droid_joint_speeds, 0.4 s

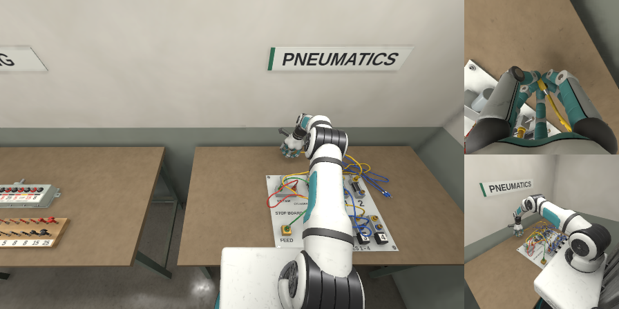R joints 14 74 51 9 56 76, 747 -140 62, 1 12 -99, -9 -99 -13, 14, tips 0 -16 146, 11 -3 146, 9 11 145, -10 10 144, -11 -3 146. Torso joints 842. Base. Camera 21 186 933, 64 0 -77, 0 -100 0

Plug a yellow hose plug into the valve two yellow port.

[0.00, -0.05, 0.04, 0.00, 0.02, 0.00, 0.91, 0.000, 0.003, -0.001, 0.000, 0.000, 0.000, 0.000, 0.000, 0.000, 0.003, 0.000, 0.000, 0.003, -0.003, 0.000, 0.000, 0.000, 0.000, 0.000]
